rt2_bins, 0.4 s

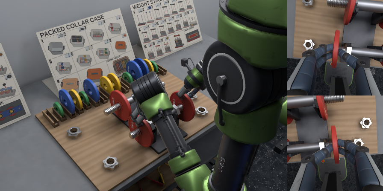R 456 -101 153, 37 -4 -93, -3 -100 3, 5, tips 0 -11 145, 12 11 146, -12 11 146. L 458 106 153, 37 4 -93, 1 -100 -4, 5, tips 0 12 145, 12 -10 147, -12 -10 146. Base. Camera -105 629 870, 57 -53 -62, -66 -75 4

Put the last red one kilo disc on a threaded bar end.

0 128 142 125 128 128 128 255 128 123 131 128 132 130 128 132 130 129 113 126 128 128 128 255 128 133 131 128 125 130 128 124 131 128 128 128
